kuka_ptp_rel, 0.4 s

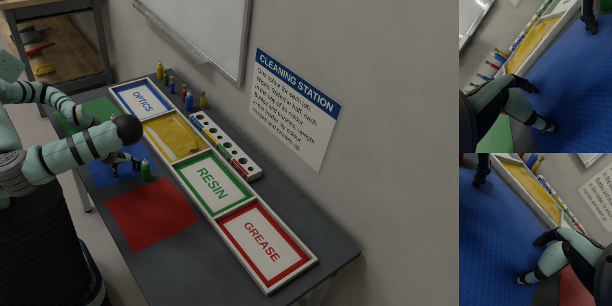R joints 114 40 -120 129 -164 85 -68, 434 -85 8, 1 0 -100, 100 -9 1, 68, tips 12 -1 104, 18 73 105, 4 86 105. L joints 56 44 -58 128 61 -114 113, 450 87 8, 1 0 -100, -100 9 -1, 68, tips 12 2 105, 18 -71 105, 3 -87 105. Torso joints 171. Base. Camera 106 -1087 1066, 47 56 -68, 80 -59 7

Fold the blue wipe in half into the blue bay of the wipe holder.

R: PTP_REL {A1 -0.12, A2 0.00, A3 -0.03, A4 -0.16, A5 -0.02, A6 -0.14, A7 -0.03}
R: GRIP(18.5)
R: SET_thumb({thumb_x 1.9, thumb_y 41.0, thumb_z -3.8})
R: SET_index({index_x 0.0, index_y -16.4, index_z -3.1})
R: SET_middle({middle_x 0.0, middle_y -16.2, middle_z 1.0})
L: PTP_REL {A1 0.08, A2 0.01, A3 0.07, A4 -0.12, A5 0.11, A6 0.07, A7 -0.12}
L: GRIP(21.0)
L: SET_thumb({thumb_x 1.8, thumb_y -38.2, thumb_z -2.7})
L: SET_index({index_x -0.9, index_y 17.9, index_z -3.8})
L: SET_middle({middle_x -0.1, middle_y 16.2, middle_z -0.5})
